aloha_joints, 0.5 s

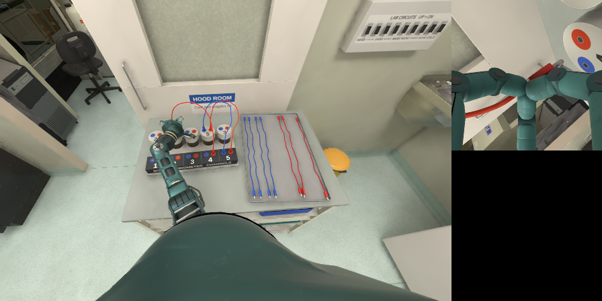R joints -24 33 58 -84 -49 -45, 747 167 1032, 88 14 -46, -36 81 -46, 2, tips 0 -8 138, 7 4 132, -9 5 138. Torso joints 765. Base. Head -8 54. Camera 102 -10 1650, 58 -8 -81, -14 -99 0
[-0.414, 0.578, 1.020, -1.474, -0.848, -0.786, 0.01, 0.000, -0.008, 0.138, 0.007, 0.004, 0.132, -0.009, 0.005, 0.138, 0.765, 0.000, 0.000, 0.000, -0.144, 0.950]

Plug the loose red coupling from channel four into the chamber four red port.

[-0.406, 0.589, 0.956, -1.522, -0.830, -0.703, 0.00, 0.000, -0.002, 0.133, 0.009, 0.005, 0.134, -0.001, 0.001, 0.132, 0.765, 0.000, 0.000, 0.001, -0.144, 0.950]
